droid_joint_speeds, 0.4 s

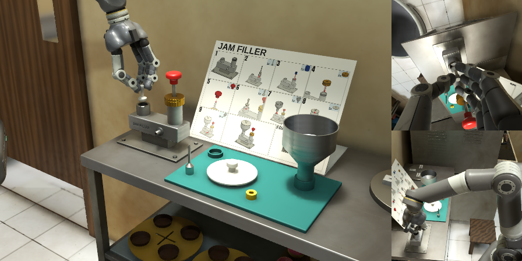R joints -20 10 6 113 -35 60 4, 530 160 177, 22 -15 -96, 94 31 17, 8, tips 0 -14 176, 30 5 177, 0 17 179, -30 7 177. Torso joints 660. Base. Camera 261 -991 562, 32 85 -41, 93 -36 -1

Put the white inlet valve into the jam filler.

[-0.01, 0.00, 0.00, 0.03, -0.01, -0.04, 0.04, 1.00, 0.000, 0.000, 0.000, 0.000, 0.000, 0.000, 0.000, -0.003, -0.002, 0.000, 0.000, 0.000, 0.000, 0.000, 0.000, 0.000]
